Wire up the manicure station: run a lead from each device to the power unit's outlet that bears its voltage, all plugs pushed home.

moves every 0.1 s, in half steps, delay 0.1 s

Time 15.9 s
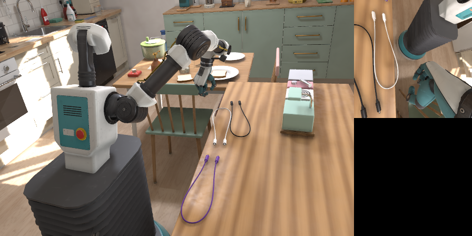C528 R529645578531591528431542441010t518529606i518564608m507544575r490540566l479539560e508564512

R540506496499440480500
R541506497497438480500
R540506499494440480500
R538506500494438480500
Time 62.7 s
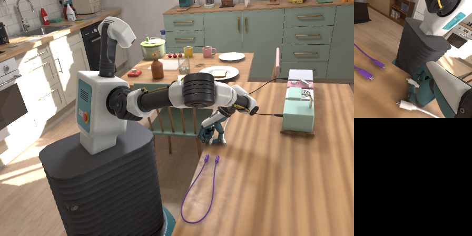C528 R520669504495597475402500518003t518534607i518560608m506543574r490540566l479539559e508588459

Rt501502498i501496498m500500499r500500499
Rt502511493i502489493m500500497r500500497l500500498
Rt503519487i504483487
Rt503520487i504482487m500500497r500500497l501500497
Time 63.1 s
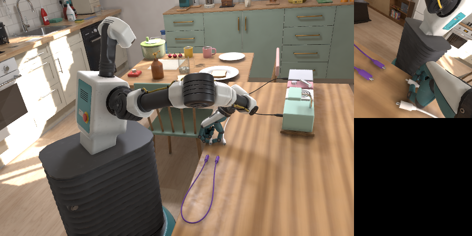C528 R519669504495597475402500518000t518535605i519557607m506543572r490540564l479539558e508588459

R497492500t502521488i504480487m500500497r500500497
R497472500m500500497r500500497l501501498
R500446500499498499500m500500497r500500497l500500498
R506420503500492494500t502521487i504480486m500500497r500500497l500500498
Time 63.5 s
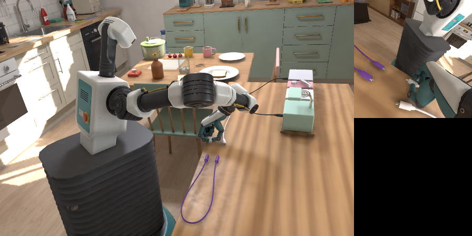C528 R520664504496597475402500518000t518536606i519557608m506544568r490540561l479540555e507587458

R514406502501482487500
R527410503501470479500i504480485m500500497r500501498l500501498
R537426502499464475500
R541446497498462476500
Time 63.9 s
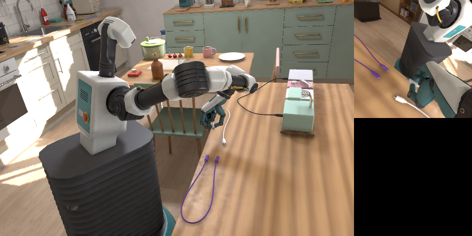C528 R526648505512596476401513500000t518536606i519557608m506544565r491540558l479540553e502575461

R537464493497466480500m500501498r499501499l500501499
R531476488495470485500
R522482491497478489500
R511488494497488494500r500501499l500501499
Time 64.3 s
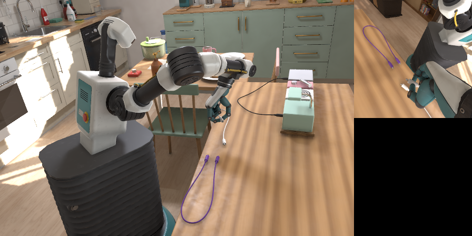C528 R533643503527594478405523480000t518536606i519557608m506545563r490541557l478541552e499569465

hold
hold
Rr500501499
B502499502
B508498507
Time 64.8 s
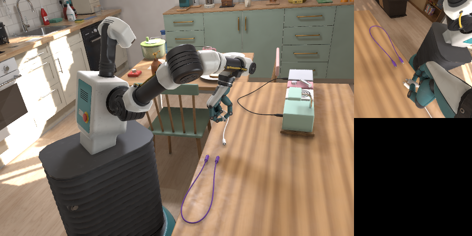C528 R534642503528593477405523478000t518536606i519557608m506545563r490542556l478542551e499568465

B516497513
B524495520
B531493527
B538492533
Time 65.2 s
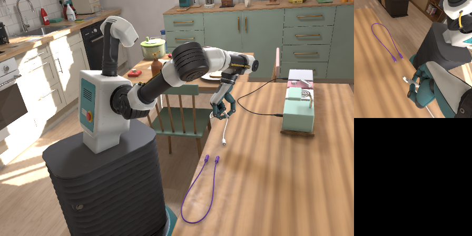C528 R541642512529593479406524474000t518536606i519557608m506545563r490543556l478542551e511568475

B543491537
B546491540
R499496501 B548491542
B551490544
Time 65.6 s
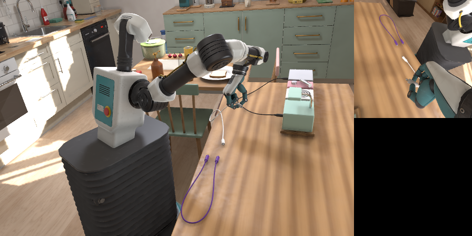C528 R558642535531593482410523464000t518536606i519557608m506545563r490543556l478542551e533568497

B549490543
B548491542
B545491539
B540492534
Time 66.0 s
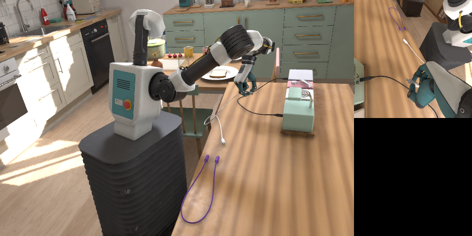C528 R575642565533593486415523453000t518536606i519557608m506545563r490543556l478542551e553568522

B535493531
B529494525
B521495519
B513497511
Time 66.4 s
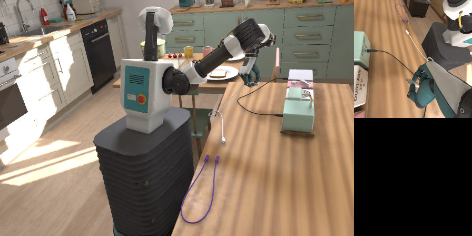C528 R583642585534593488419523446000t518536606i519557608m506545563r490543556l478542551e565568538

hold
hold
hold
hold
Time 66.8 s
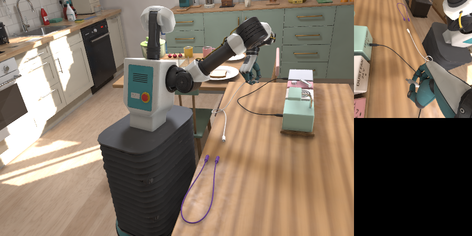C528 R584642588535593489420524445000t518536606i519557608m506545563r490543556l478542551e566568540

hold
R523506499500488500500
R548514493500476503500
R575528491500462506500
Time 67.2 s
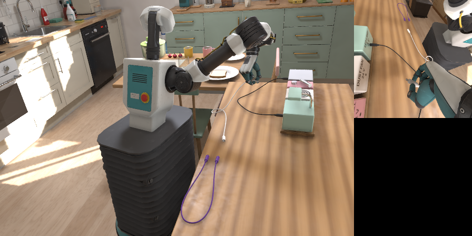C528 R587643588535593491422523441000t518536606i519557608m506545563r490543556l478542551e567569541

R589538493500454506500
R586544499502450504500
R574544506503450506500
R554538510503458506500
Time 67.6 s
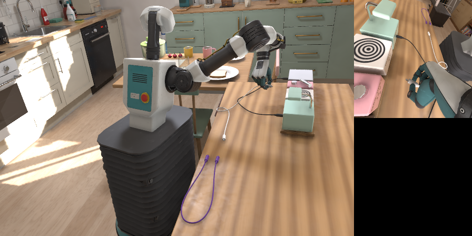C528 R604652588532595502442521421000t518536606i519557608m506545563r490543556l478542551e570574545

R540532510503466506500t503520488i505479484
R526524508503474503500
R516516507501482501500
R506506503501490501500
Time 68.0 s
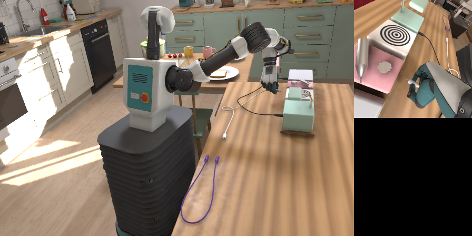C528 R611658590527596510460520410000t518536606i518557608m506545563r490543556l478542551e572575548

R501500501
hold
hold
R496496499
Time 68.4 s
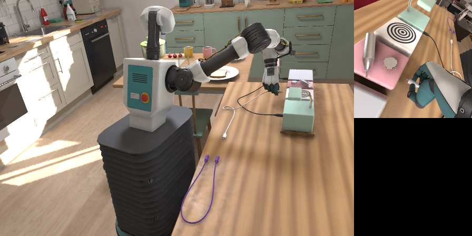C528 R612659590526596511463521409000t518536606i519557608m506545563r490543556l478542551e572576548

R500496497500500497500
R505496494500496497500
R511496491
R512494490500496500500
R511494491
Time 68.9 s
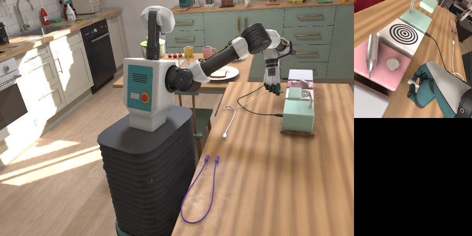C528 R614659589526596512465521409000t518536606i519557608m506545563r490543556l478542551e572576547

R508496494
R507496496
R507496496
R506496497
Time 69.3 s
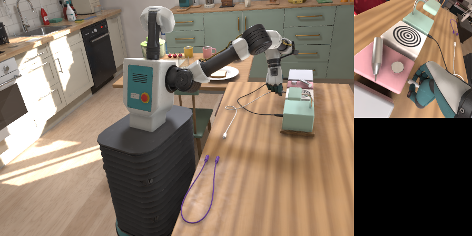C528 R617659588526596512465521409000t518536606i519557608m506545563r490543556l478542551e573577547

R506496497501502499500
hold
hold
hold
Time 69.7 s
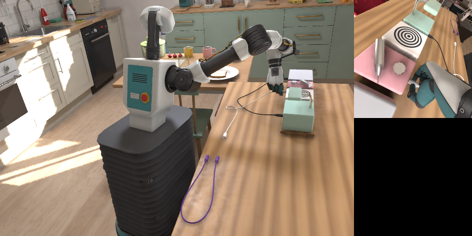C528 R617659588527596512465521409000t518536606i519557608m506545563r490543556l478542551e573577547

hold
R504498496499502499500
R507496496499504499500
R510496495500506500500
R511496497500506500500
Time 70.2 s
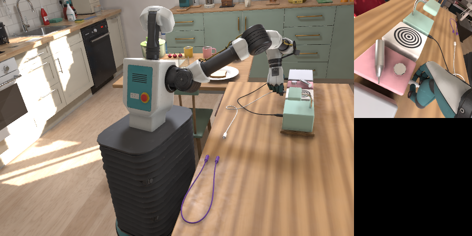C528 R618659588527596511463521410000t517536606i518557608m506545563r490543556l478542551e573577547

hold
hold
R510498495501502499500
hold
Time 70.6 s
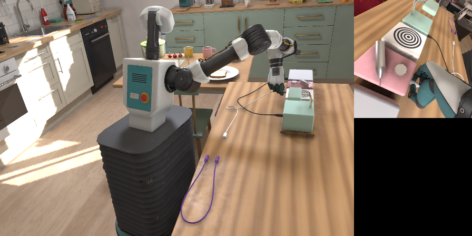C528 R618659587527596510461521410000t516536605i518557608m506545563r490543556l478542551e573578548

hold
R510496495
hold
hold
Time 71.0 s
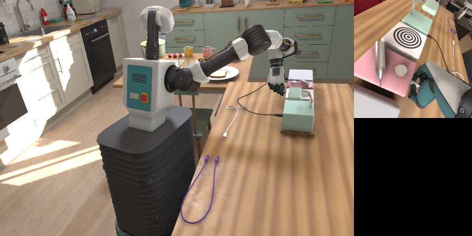C528 R618659587527596510461521410000t516536605i518557608m506545563r490543556l478542551e573578548

hold
hold
R513498495
hold
Rt505520487i505480486
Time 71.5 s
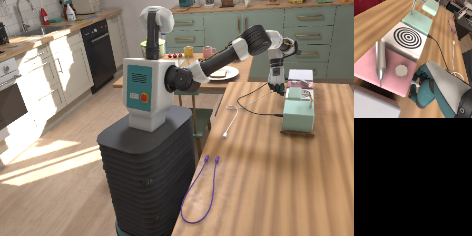C528 R619659587527596510461521411000t515536605i518557608m506545563r490543556l478542551e573578548

R511498497
R508498497
R508496497
hold
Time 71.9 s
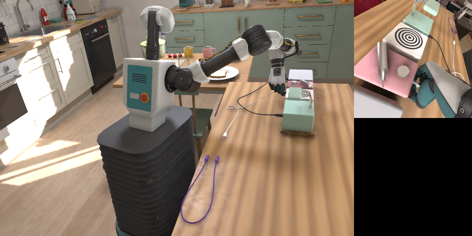C528 R620659587527596510461521411000t515537605i518557608m506545563r490543556l478542551e573578548

R510496495
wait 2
R511498497
R513498495
hold
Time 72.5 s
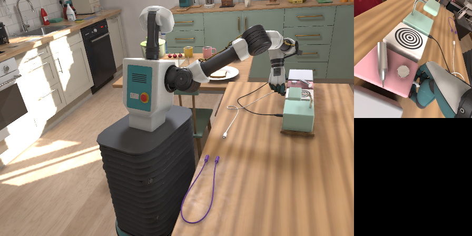C528 R620659587527596510460521411000t515537605i518557608m506545563r490543556l478542551e573578548

hold
R506496497
R499496499
R494496500
R492496500
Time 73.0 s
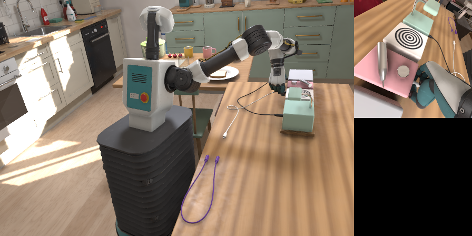C528 R619659587528596510460521411000t516536605i518557608m506545563r490543556l478542551e573578548

R492496500
hold
hold
Rt501511494i502489494
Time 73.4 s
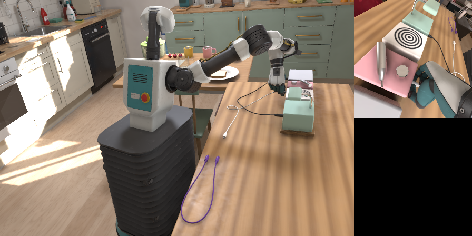C528 R619659587528596510461521410000t517536606i518557608m506545563r490543556l478542551e573578547

R496494499t499500500i500499500
R496494499t500498500i500502500
R494492500t500496501i499504500
R494488500t500494500i499507499m500499503r500499502l500499501
R494482500t501494501i499507500m500499506r500498506l501498505
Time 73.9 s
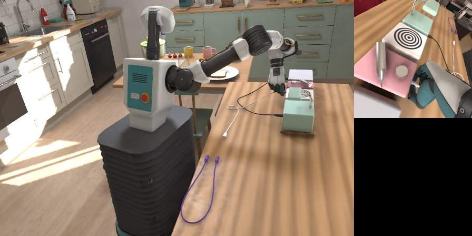C528 R619659587527596511461521410005t516532606i518560608m506545563r490543556l478542551e573577547

R496472499t501498500i500503500m500500506r500499505l500499503
R494464500m500500506r500499503l501498505
R494458500m500500505r500500502l500499504
R493456502m500500504r500500502
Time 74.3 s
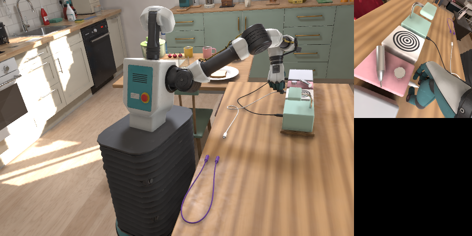C528 R618653587527596511461521410010t517529606i518565608m506544571r490541561l479540556e571575546

R493460502r500500502l500500502
R494466500r500500502
R496480499m500500501r500500502l501500501
Rr500500502
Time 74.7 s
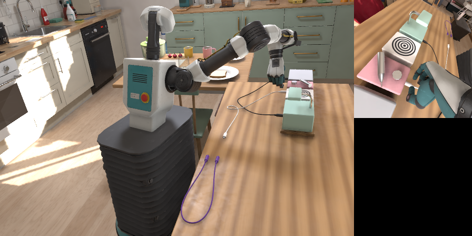C528 R617647588527596511461521410010t517529606i518565608m506544573r490541564l478539559e570573546

hold
hold
R479492505499510499500
R462488511497520497500
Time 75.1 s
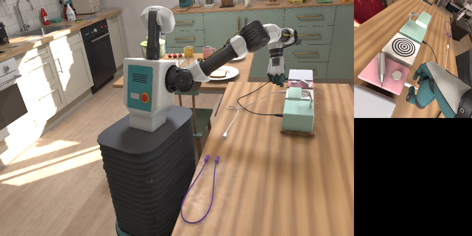C528 R617646588528596510459521411010t517529606i518565608m506544574r490540566l479539559e570573546

R442482517497530494500
R433482519496536493500
R430480519496540493500
R437482517496536493500
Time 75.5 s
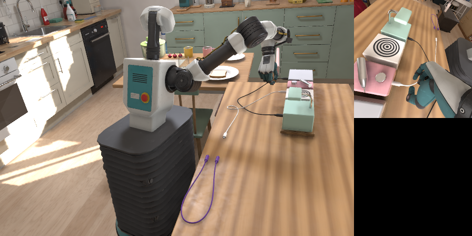C528 R605643591533594500441521422010t517529606i518565608m506544574r490540566l479539559e567568549

R447484516497530494500
R456488511498524496500
R475492506499514499500
R487494502500506500500
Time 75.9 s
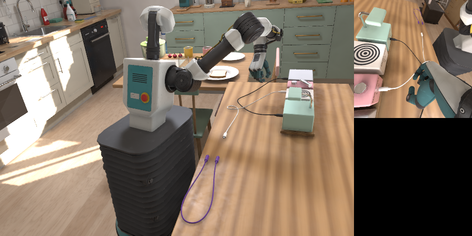C528 R597641593535593492429521433010t517529606i518565608m506544574r490540566l479539559e565565552

hold
hold
B499500499
B496503492
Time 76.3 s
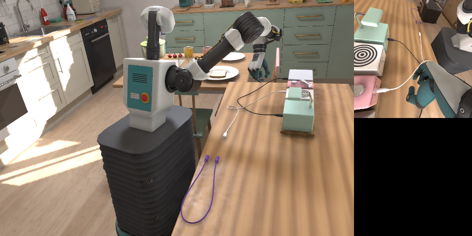C528 R597641593535593492429521433010t517529606i518565608m506544574r490540566l479539559e565565551

B489508478
B480515462
B472521448
B467525437
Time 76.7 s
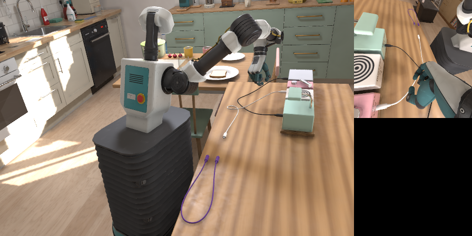C528 R591641576534593489423521440010t517529606i518565608m506544574r490540566l479539559e555565537

B464529428
B463529427
B464529427
B466527432
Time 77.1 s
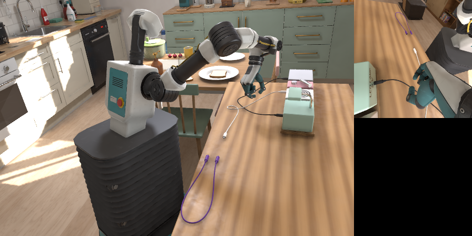C528 R572641541531593482412521458010t517529606i518565608m506544574r490540566l479539559e530565510

B470524439
B475519452
B484512467
B492506483
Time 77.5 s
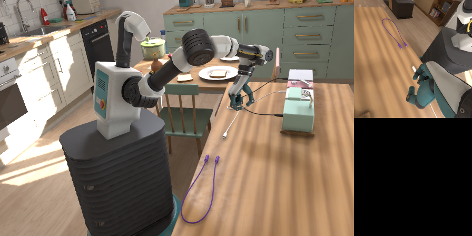C528 R555641519529593478407522471010t517529606i518565608m506544574r490540566l479539559e509565495

hold
hold
hold
hold
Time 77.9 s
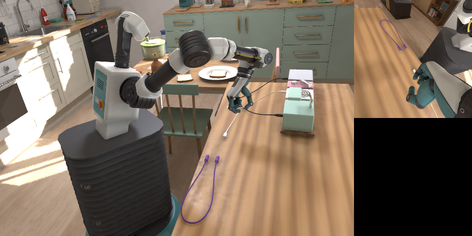C528 R556642518528593477406521472010t517529606i518565608m506544574r490540566l479539559e508565494

hold
hold
hold
R489506500500510503500
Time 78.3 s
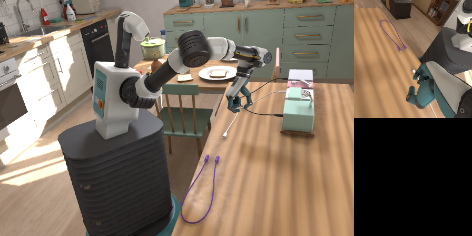C528 R555641518528593477406521472010t517529606i518565608m506544574r490540566l479539559e508565494

R476516499499522507500
R465528500499534510500
R459534500499542513500
R455540501498546514500
